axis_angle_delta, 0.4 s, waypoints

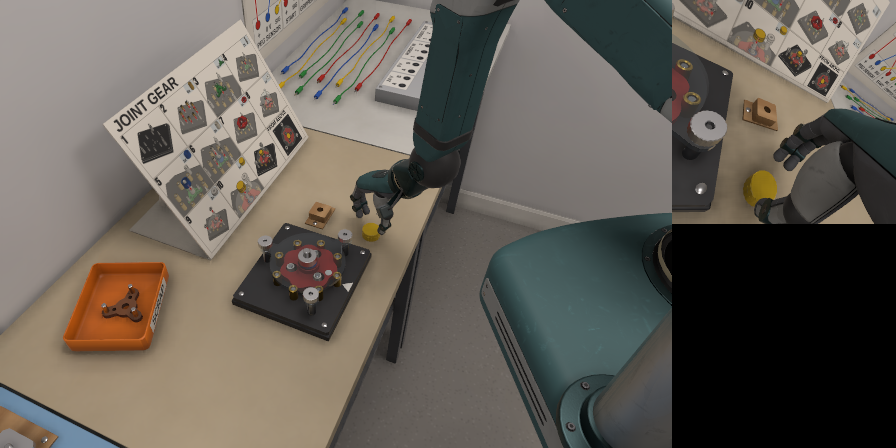R 489 225 45, 0 0 -100, 90 44 0, 43, tips 15 18 124, 24 76 125, 7 76 125. Base. Camera -173 402 733, 69 -11 -72, -15 -99 1

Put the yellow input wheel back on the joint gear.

position: 0.0 -0.1 -1.7; rotation: 0.79 0.11 0.60 0.1; gripper: 4.8; thumb: 0.0 -0.4 0.0; index: 0.0 0.2 -0.1; middle: 0.0 0.2 0.0
base: 0.0 0.0 0.0
